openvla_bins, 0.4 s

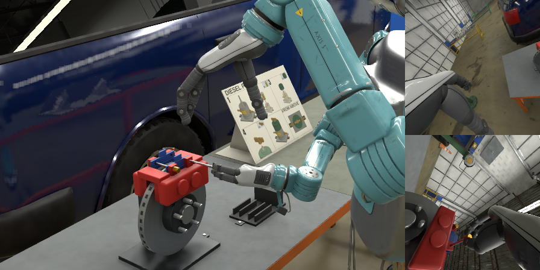R 41 85 1517, -79 -22 58, -58 -7 -81, 5, tips 16 35 124, 25 55 125, 7 56 125. L 34 -34 947, 4 93 37, 100 -1 -8, 96, tips 15 12 123, 21 -106 124, 4 -106 125. Base. Camera 923, -4 -93 -36

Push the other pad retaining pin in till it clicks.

112 125 139 128 129 130 0 128 129 127 127 127 128 128 128 128 128 128 128 128 128 128 255 128 128 128 128 128 128 128 128 128 128 128 128
